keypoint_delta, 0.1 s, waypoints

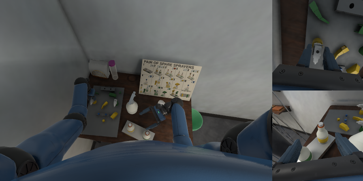R 55 821 222, -83 43 -34, -38 1 93, 94. L -338 913 420, 0 100 0, 100 0 -10, 34. Base. Camera 990, 0 88 47, 100 0 0

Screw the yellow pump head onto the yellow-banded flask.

R501500500 L500501500467501502534501495 B500500500
